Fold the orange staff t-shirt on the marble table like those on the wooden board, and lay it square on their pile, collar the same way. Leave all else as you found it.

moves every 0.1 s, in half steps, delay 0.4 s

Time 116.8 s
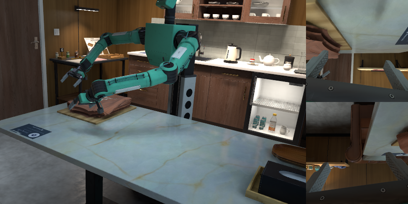C516 R351612723456559432588513454107e402536839 L406611598443563552427490432110e524557601

R504488502500530484500 L518454518493502493500
R504486500500530484500 L520456520491502491500
R504488502502530486500 L523456522491502491500
R506488501502530486500 L525458523493500493500
R506490501500530486500 L525458523493500493500
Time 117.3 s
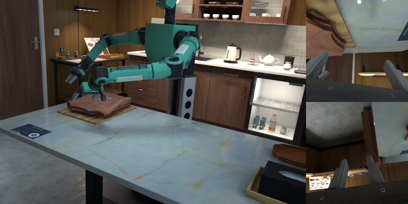C516 R351609724448567446573502432036e401538837 L410598603448571548426490434110e531549596

R506488501500528486500 L525460523493502493500
R506490503502528484500 L525462525493502493500e507466491
R506490503502530484500 L525462527493502493500
R508490501502530486500 L525462527493502493500
R508490501502530486500 L527466527493502491500
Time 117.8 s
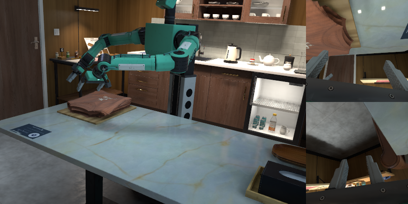C516 R352607724446575462552494415036e399539833 L416588608453578542425490435110e536540592

R508490501500530486500 L529466527493502491500
R508492501500530486500 L527468527493502493500
R508492501502530484500 L528468531493502493500
R510492501502530484500 L528468531493502493500
R510492501502530486500 L530470529493502491500
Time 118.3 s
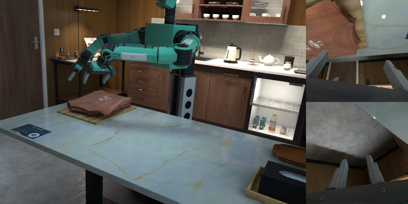C516 R354605724449583478525490404036e396539827 L423578615460584537423492437110e539532590

R510492501500530486500 L530470529493502491500e504470498
R510492501500530486500e489494471 L530474529493502493500
R510492501502530486500e491496471 L530474531491502493500
R510492499502530486500e490496467 L530474531491502493500
R512494501500530484500e493504471 L530476531493502493500
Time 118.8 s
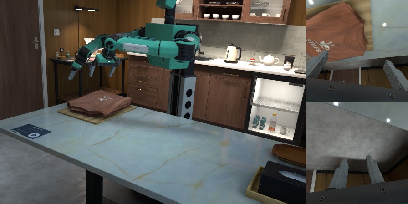C516 R356603724456589491499490401036e394540821 L429571622466588532422493438110e541527589

R512492499500530484500e493504473 L528478529493502491500
R512494501502530484500 L528478529493500491500
R510494499502528486500 L528478531493500493500
R512494499502528486500e493494475 L530480529493502493500
R512494499500530486500 L530480529493502493500
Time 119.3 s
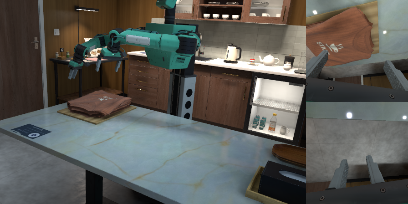C516 R358602724470595504467494406036e392539814 L437565630473593525420493440110e542519589

R512494501500530486500 L527482527493502491500
R512494501502530484500 L527484527493502491500
R510494499502530484500 L525486527493502493500
R512496497500530486500 L525486525493502493500
R512496499500530486500 L525486523491502491500
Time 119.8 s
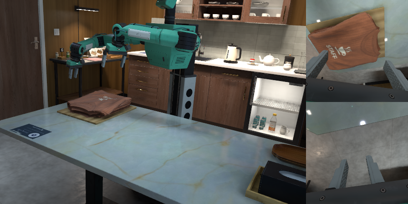C516 R361601724486598512442501418036e390539808 L445560638480596519419495441110e541514589

R512496499502530484500 L525488523491500491500
R512494499502530484500 L523490523493500493500
R512496497500530486500 L523490522493502493500
R512496499500528486500 L522492520493502493500
R510496499502530486500 L522494520493502491500
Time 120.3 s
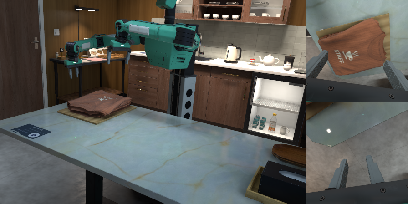C516 R363600723504599515423513438036e390540804 L451556644488599511418497442110e538510590

R510496499502530484500 L520494518493502491500
R510496497500530484500 L518494516491502493500
R510496497500530486500 L518496514491500493500e483482508
R510496497503528488500 L516496512493500493500
R506498499501516492500 L511496507
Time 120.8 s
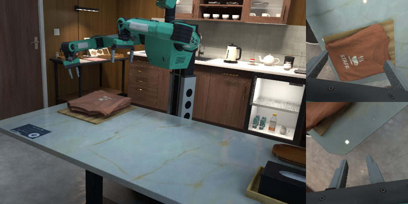C516 R365599723520597513412524459036e390541802 L456555649494600505417498444110e536507591

R504498500
hold
L502500500
hold
hold
